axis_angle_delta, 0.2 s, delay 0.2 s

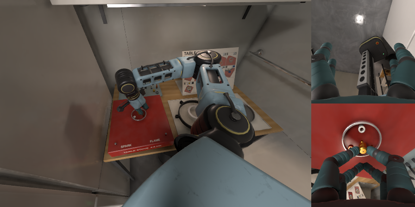R 395 -286 959, 6 -26 -96, 99 -12 10, 9, tips 19 -13 131, 19 13 131, -19 6 129, -19 -5 129. L 156 460 1133, -5 7 -100, 83 -55 -8, 112, tips 19 66 131, 19 -66 131, -19 -66 131, -19 66 131. Base. Head -50 47. Camera 102 -60 1392, 44 -52 -74, -76 -64 0

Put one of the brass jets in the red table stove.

right position: 0.0 -0.1 -1.3; rotation: 0.58 0.81 0.09 1.0; gripper: 0.0; thumb: 0.0 1.2 -0.5; index: 0.0 -2.0 -1.0; middle: 0.0 -1.5 -0.8; ring: 0.0 1.5 -0.8
left position: 0.0 0.0 0.0; rotation: 0.23 -0.97 0.08 0.1
base: 0.0 0.0 0.0
